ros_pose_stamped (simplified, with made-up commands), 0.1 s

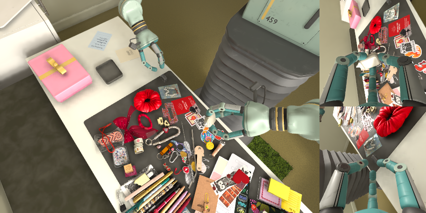R 340 -328 56, 15 78 -61, -11 -60 -79, 26, tips 0 -21 147, 18 10 147, -18 11 147. L 444 -24 160, 34 -75 -57, -86 0 -51, 31, tips 0 22 145, 21 -12 145, -21 -12 145. Camera 722 -20 664, -36 -27 -90, -66 75 4
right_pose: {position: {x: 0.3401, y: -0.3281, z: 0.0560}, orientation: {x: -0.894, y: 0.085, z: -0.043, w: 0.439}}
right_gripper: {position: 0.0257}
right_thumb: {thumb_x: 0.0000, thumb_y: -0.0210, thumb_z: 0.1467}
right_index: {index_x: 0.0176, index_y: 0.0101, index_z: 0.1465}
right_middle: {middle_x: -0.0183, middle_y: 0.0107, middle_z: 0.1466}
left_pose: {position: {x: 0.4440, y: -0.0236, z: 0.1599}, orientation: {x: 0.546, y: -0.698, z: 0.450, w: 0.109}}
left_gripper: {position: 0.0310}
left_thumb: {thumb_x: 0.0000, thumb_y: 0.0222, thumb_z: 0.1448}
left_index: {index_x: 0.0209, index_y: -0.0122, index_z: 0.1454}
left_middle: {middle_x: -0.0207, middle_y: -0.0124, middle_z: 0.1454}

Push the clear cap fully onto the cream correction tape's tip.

right_pose: {position: {x: 0.3429, y: -0.3155, z: 0.0440}, orientation: {x: -0.894, y: 0.087, z: -0.042, w: 0.437}}
right_gripper: {position: 0.0258}
right_thumb: {thumb_x: 0.0000, thumb_y: -0.0214, thumb_z: 0.1463}
right_index: {index_x: 0.0180, index_y: 0.0102, index_z: 0.1467}
right_middle: {middle_x: -0.0177, middle_y: 0.0107, middle_z: 0.1469}
left_pose: {position: {x: 0.4442, y: -0.0233, z: 0.1600}, orientation: {x: 0.546, y: -0.698, z: 0.451, w: 0.109}}
left_gripper: {position: 0.0162}
left_thumb: {thumb_x: 0.0000, thumb_y: -0.0032, thumb_z: 0.1313}
left_index: {index_x: -0.0162, index_y: 0.0059, index_z: 0.1184}
left_middle: {middle_x: 0.0172, middle_y: 0.0048, middle_z: 0.1184}
